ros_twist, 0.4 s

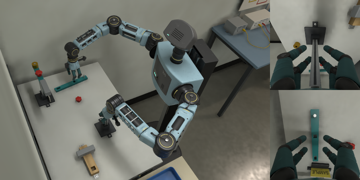R 555 -334 881, 0 0 -100, -30 95 0, 42, tips 19 -29 131, 19 29 131, -19 29 131, -19 -29 131. L 443 81 943, 6 -29 -96, 98 19 0, 42, tips 19 29 131, 19 -29 131, -19 -15 134, -19 16 134. Base. Camera 698 829 2125, -30 -58 -76, -94 33 12

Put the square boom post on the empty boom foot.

right_twist: {linear: {x: 0.003, y: 0.001, z: -0.040}, angular: {x: 0.00, y: 0.00, z: 0.01}}
right_gripper: {position: 0.043}
right_thumb: {thumb_x: 0.000, thumb_y: 0.000, thumb_z: 0.000}
right_index: {index_x: 0.000, index_y: 0.000, index_z: 0.000}
right_middle: {middle_x: 0.000, middle_y: 0.000, middle_z: 0.000}
right_ring: {ring_x: 0.000, ring_y: 0.000, ring_z: 0.000}
left_twist: {linear: {x: -0.001, y: 0.000, z: 0.005}, angular: {x: 0.00, y: 0.00, z: 0.00}}
left_gripper: {position: 0.043}
left_thumb: {thumb_x: 0.000, thumb_y: 0.000, thumb_z: 0.000}
left_index: {index_x: 0.000, index_y: 0.000, index_z: 0.000}
left_middle: {middle_x: 0.000, middle_y: -0.033, middle_z: 0.012}
left_ring: {ring_x: 0.000, ring_y: 0.033, ring_z: 0.012}
cmd_vel: {linear: {x: 0.000, y: 0.000}, angular: {z: 0.000}}
